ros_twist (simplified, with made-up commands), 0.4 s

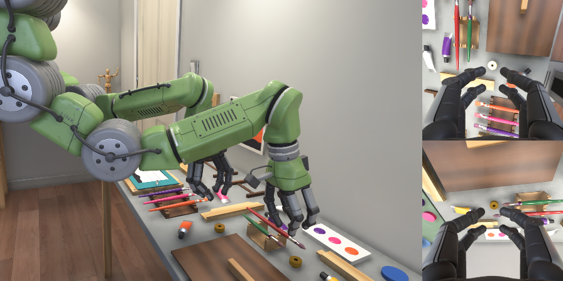R 543 -361 110, 23 -8 -97, 8 99 -7, 25, tips 19 -21 147, 18 20 147, -18 20 146, -18 -20 146. L 464 -163 110, 18 -18 -97, -98 -9 -17, 24, tips 18 20 147, 18 -20 147, -18 -20 147, -18 20 147. Base. Camera 102 -768 419, 48 84 -25, 87 -48 7

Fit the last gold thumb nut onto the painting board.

right_twist: {linear: {x: -0.003, y: -0.004, z: 0.000}, angular: {x: 0.01, y: 0.00, z: 0.00}}
right_gripper: {position: 0.025}
right_thumb: {thumb_x: 0.000, thumb_y: 0.000, thumb_z: 0.000}
right_index: {index_x: 0.000, index_y: 0.000, index_z: 0.000}
right_middle: {middle_x: 0.000, middle_y: 0.000, middle_z: 0.000}
right_ring: {ring_x: 0.000, ring_y: 0.000, ring_z: 0.000}
left_twist: {linear: {x: -0.003, y: -0.004, z: 0.001}, angular: {x: 0.01, y: 0.00, z: 0.00}}
left_gripper: {position: 0.024}
left_thumb: {thumb_x: 0.000, thumb_y: 0.000, thumb_z: 0.000}
left_index: {index_x: 0.000, index_y: 0.000, index_z: 0.000}
left_middle: {middle_x: 0.000, middle_y: 0.000, middle_z: 0.000}
left_ring: {ring_x: 0.000, ring_y: 0.000, ring_z: 0.000}
cmd_vel: {linear: {x: -0.001, y: -0.001}, angular: {z: -0.001}}
